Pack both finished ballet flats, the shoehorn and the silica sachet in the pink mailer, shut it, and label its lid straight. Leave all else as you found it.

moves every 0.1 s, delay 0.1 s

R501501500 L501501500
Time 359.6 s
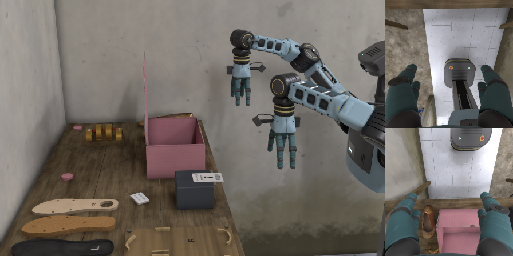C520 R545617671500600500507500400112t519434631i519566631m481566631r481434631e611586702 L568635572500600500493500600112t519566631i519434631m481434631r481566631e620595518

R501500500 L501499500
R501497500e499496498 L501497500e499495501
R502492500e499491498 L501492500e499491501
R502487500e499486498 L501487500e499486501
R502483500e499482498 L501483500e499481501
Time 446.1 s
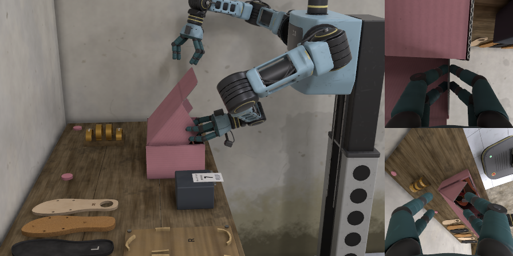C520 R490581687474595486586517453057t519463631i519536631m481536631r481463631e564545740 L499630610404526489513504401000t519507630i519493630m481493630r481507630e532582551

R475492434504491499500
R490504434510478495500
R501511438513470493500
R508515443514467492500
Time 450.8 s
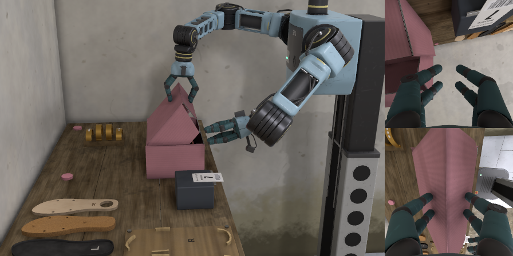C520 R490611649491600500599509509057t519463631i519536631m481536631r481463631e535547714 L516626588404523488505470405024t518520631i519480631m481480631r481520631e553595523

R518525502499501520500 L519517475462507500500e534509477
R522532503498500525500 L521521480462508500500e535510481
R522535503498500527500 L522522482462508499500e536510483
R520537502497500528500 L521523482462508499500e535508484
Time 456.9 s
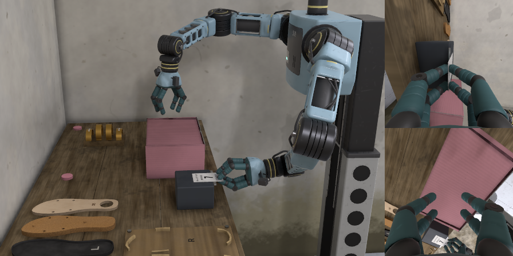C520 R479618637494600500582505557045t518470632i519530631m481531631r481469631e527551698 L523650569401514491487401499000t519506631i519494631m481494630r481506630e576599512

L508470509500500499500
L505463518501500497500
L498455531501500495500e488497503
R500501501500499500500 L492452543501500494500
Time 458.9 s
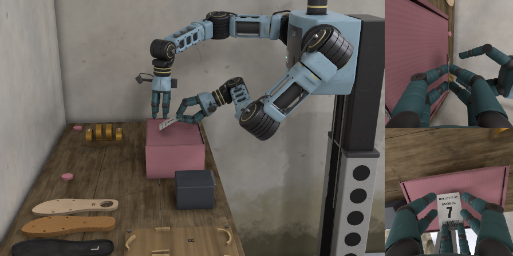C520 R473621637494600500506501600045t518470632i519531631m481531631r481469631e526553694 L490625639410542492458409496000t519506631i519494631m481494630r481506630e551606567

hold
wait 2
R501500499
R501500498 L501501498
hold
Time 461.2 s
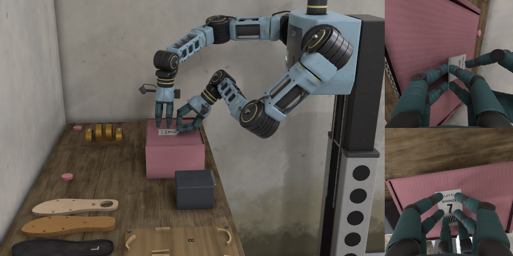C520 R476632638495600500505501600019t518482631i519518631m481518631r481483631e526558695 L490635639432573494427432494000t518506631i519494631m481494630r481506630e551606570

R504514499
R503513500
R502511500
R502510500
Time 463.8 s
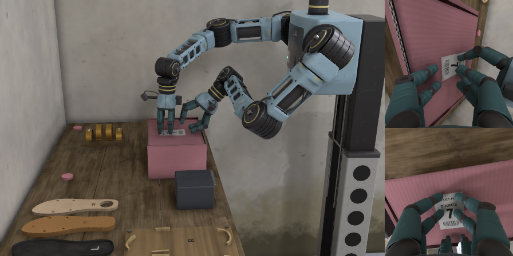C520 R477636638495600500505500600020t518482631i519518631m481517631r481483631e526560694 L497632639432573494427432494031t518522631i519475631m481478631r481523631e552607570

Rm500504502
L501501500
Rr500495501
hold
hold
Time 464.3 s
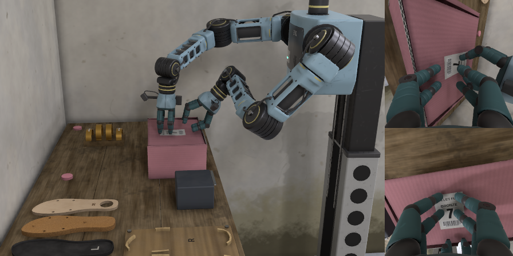C520 R477636638495600500505500600019t518482631i519518631m481517631r481483631e526560694 L498632640432573494427432494028t518522631i519478631m481478631r481523631e552607570

Rm500505502r500495502
hold
Rm500506502 L499501499
Rr500494502
hold
Rm500506502 L499502500
Rr500493502
Rm500507502
hold
L503492497
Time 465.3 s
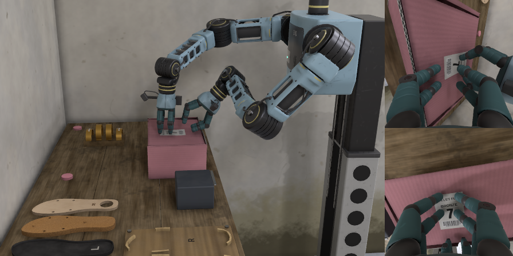C520 R477636637495600500505501600019t518482631i519518631m481517631r481483631e526560694 L498632640432573494427432494028t518522631i519478631m481478631r481523631e552607570

Rr500492502 L509477492500500498500
L513468477501500495500
Rm500508503 L514471456501500489500
R500505500r500492502 L509479436501500485500
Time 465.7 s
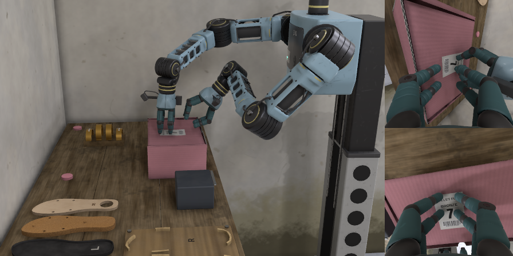C520 R477636638495600500505501600019t518482631i519518631m481517631r481483631e526560694 L501625636434575495425434493028t518522631i519478631m481478631r481523631e552607566

R500498500i500501500 L502485425501500482500
R501492500r500492502 L496487423500500482500e505501452
R504487500m500508502 L492489426500500483500e506498457
R510487500m500501500r500502500 L492491436500499485500
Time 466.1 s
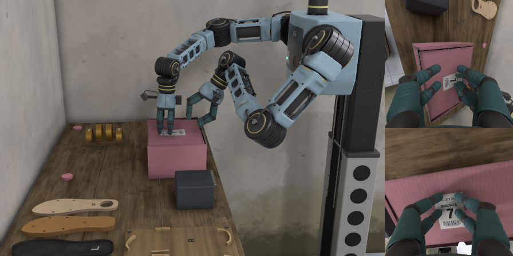C520 R476635637495600500505500600020t518482631i519518631m481523633r481476632e526559695 L502619612450587497414450493028t518522631i519478631m481478631r481522631e554608549

R517491501m500496498r500505499 L494493449500499489500
R521498501m500494498r500506499 L497495466500499493500e497491478
R522503502i500499500r500504499 L498498482
R519507501
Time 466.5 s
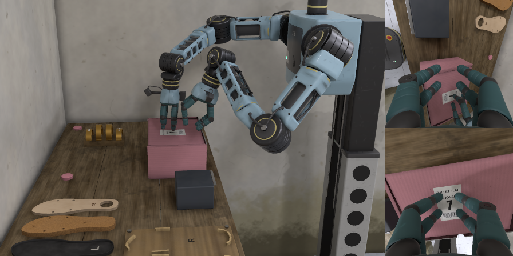C520 R482632638494600500505501600020t518482631i519519631m481520632r481480632e527557699 L501617596461592498408461492028t518522631i519478631m481478631r481522631e554606541

R514510501 L500501498499500499500
R509513500 L501501500
R504514500
R502513500
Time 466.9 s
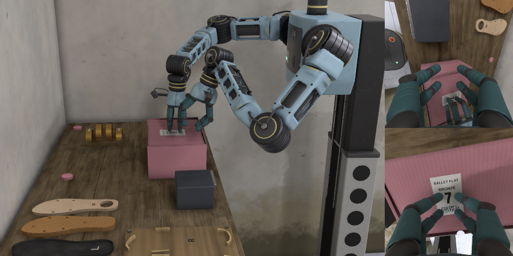C520 R486635638494600500505501600019t518482631i519518631m481519631r481481631e528558700 L500617595463593497408462492028t518522631i519478631m481478631r481522631e554606540

hold
hold
hold
Rm500499500
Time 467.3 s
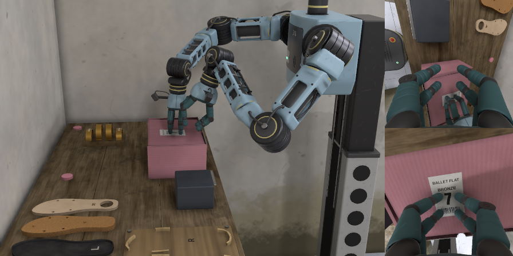C520 R486637638495600500505501600019t518482631i519518631m481519631r481482631e527559700 L500617595463593497408462492028t518522631i519478631m481478631r481522631e554606540

hold
hold
L501501500
Rr500501500
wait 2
R501488502500501501500t500488500i500513500m500512501r500487500 Lt500511500i500489500m500489500r500511500
R502471507500503501500t500485500i500515500m500518500r500481500
R502457524499509501500i500513500
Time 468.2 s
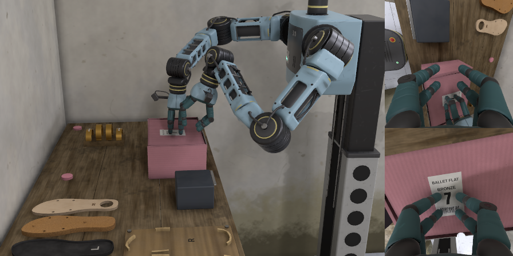C520 R486634639494600500506501600037t518473631i519526631m481527631r481473631e528557701 L500617595463593497408463492043t518530631i519471631m481471631r481529631e554606540

R506456543499516500500m500507500r500493500 Lm500496500
R507460558499521500500m500501500r500499500e525477546
R508464565499524500500r500502500
R507467564499524499500m500499500 L501501501
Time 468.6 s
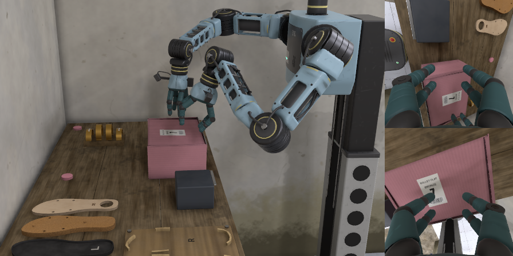C520 R487619655493600499526502596049t518467631i519532631m481534631r481466631e535550716 L501617595463593497408462492050t518533631i519467631m481467631r481533631e554606540

R507471560499522499500
R506476548499518499500
R505482536500513499500
R503490521500508499500
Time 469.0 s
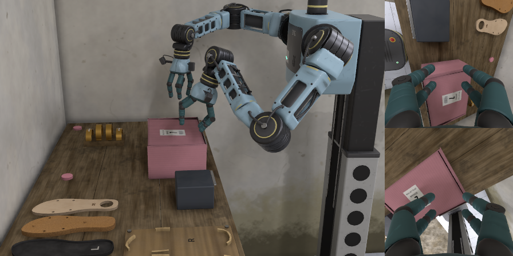C520 R489611672494600499547504588049t518467631i519533631m481534631r481467631e545548727 L500617596463593497408462492050t518533631i519467631m481467631r481533631e554606540

R502496509
hold
hold
hold
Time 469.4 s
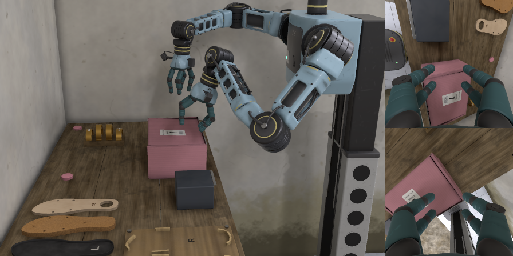C520 R489610675495600499550503587049t518467631i519533631m481534631r481467631e546547728 L500617596463593497408462492050t518533631i519467631m481467631r481533631e554606540

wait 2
L502501499
hold
L502500499
hold
L501500499
hold
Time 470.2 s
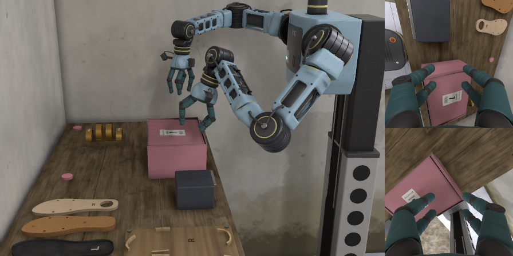C520 R489610675495600499550503587049t518467631i519533631m481534631r481467631e546547728 L501617595463593497408462492050t518533631i519467631m481467631r481533631e554606540

L501501499
hold
hold
hold
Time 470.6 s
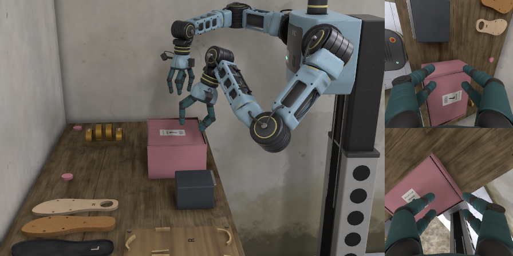C520 R489610675495600499550503587049t518467631i519533631m481534631r481467631e546547728 L501617595463593497408462492050t518533631i519467631m481467631r481533631e554606540

hold
hold
hold
hold
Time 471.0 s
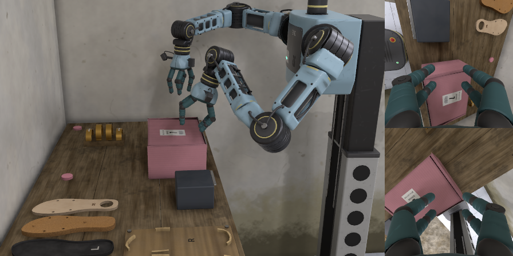C520 R489610675495600499550503587049t518467631i519533631m481534631r481467631e546547728 L501617595463593497408462492050t518533631i519467631m481467631r481533631e554606540

done
